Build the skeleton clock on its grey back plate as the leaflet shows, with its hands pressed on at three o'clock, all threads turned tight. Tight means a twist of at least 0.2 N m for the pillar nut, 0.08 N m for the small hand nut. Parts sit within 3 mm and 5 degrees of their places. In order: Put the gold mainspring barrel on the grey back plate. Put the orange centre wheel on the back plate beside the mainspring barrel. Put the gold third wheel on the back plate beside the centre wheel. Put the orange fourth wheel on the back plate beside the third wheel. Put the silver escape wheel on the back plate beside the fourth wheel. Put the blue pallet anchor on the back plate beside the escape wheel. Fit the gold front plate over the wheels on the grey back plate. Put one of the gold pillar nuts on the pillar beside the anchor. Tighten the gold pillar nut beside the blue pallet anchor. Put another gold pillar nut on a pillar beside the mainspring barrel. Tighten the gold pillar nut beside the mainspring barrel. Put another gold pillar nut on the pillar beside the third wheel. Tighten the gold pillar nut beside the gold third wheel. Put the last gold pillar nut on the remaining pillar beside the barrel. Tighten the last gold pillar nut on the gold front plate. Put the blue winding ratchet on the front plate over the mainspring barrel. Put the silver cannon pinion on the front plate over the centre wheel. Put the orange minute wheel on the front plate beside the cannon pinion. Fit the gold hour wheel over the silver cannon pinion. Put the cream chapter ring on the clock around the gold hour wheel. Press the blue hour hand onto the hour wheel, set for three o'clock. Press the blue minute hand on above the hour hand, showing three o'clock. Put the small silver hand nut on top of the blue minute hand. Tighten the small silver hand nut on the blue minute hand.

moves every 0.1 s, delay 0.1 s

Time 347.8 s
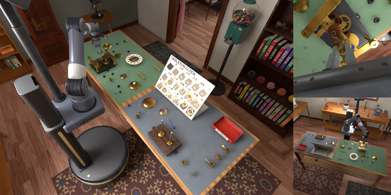C551 R396737578500600500518500402017e393638503

hold
hold
hold
R500508499
R500516500
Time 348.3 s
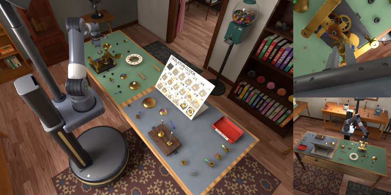C551 R396737578500600500518500402017e393638503

R500517500
R500512499
R500508498
R500506498
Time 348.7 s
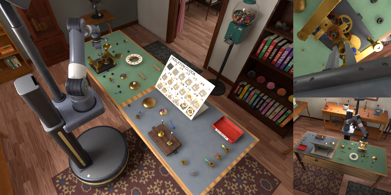C551 R396743578500600500518500402017e393640506

hold
hold
R499502498
R498501498
R499501499
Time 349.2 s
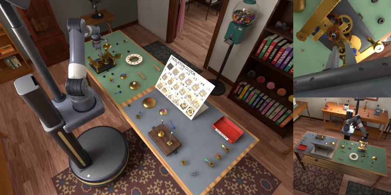C551 R396744578500600500518500402017e393640506

R501501499
R502500499
hold
R500501499
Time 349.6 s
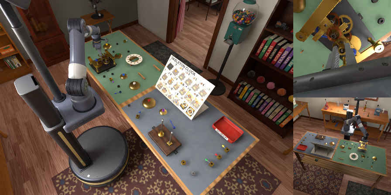C551 R396744578500600500518500402017e393641506

R499502498
hold
hold
R500500499
hold
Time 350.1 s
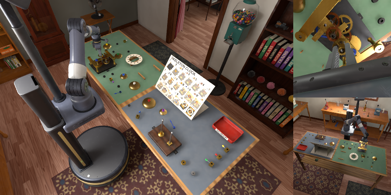C551 R396745578500600500518500402017e393641506

R500502499
R500510499
R500518499
R500517499
R500512498
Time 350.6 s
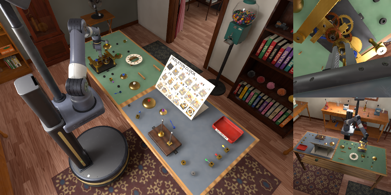C551 R396749578500600500518500402017e393643508

R500506498
hold
hold
R500501499500500500510
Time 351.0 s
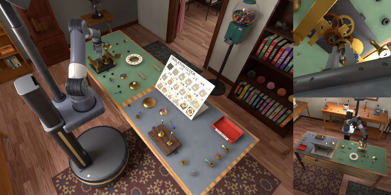C551 R396752578500600500518500402017e394644509

R500501499500500500509
hold
hold
R500494498
